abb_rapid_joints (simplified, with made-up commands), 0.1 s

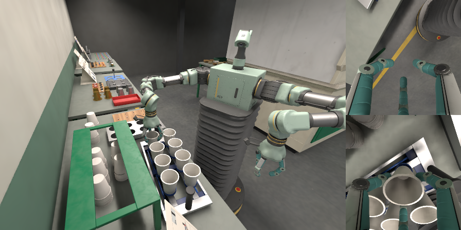R joints 79 43 -80 100 -136 115 18, 509 -232 138, 0 0 -100, -100 0 0, 61, tips 0 -38 146, 34 19 146, -34 20 146. L joints 115 64 -118 125 -113 95 -107, 391 321 192, 0 0 -100, -72 -69 0, 48, tips 0 32 146, 27 -16 147, -28 -16 147. Torso joints 389. Base. Camera 992 335 708, -66 -57 -49, -66 75 2
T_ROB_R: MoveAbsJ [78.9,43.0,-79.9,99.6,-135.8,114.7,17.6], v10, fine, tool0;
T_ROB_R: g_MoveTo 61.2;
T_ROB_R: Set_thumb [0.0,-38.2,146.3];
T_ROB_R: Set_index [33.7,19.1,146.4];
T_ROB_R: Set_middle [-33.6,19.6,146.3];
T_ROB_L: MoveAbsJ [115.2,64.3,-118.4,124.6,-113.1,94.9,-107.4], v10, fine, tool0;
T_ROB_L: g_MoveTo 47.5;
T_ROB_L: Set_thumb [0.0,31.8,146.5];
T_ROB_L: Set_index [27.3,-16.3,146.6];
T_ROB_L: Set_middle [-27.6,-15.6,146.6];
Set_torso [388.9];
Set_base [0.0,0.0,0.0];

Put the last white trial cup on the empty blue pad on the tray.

T_ROB_R: MoveAbsJ [77.8,42.9,-79.9,99.4,-136.2,113.7,18.0], v60, fine, tool0;
T_ROB_R: g_MoveTo 46.6;
T_ROB_R: Set_thumb [0.0,-36.7,145.6];
T_ROB_R: Set_index [31.1,18.0,145.6];
T_ROB_R: Set_middle [-31.2,18.1,145.9];
T_ROB_L: Set_thumb [0.0,31.6,146.4];
T_ROB_L: Set_index [26.8,-17.0,146.8];
T_ROB_L: Set_middle [-27.8,-15.7,146.6];
Set_base [-0.2,-0.1,0.0];
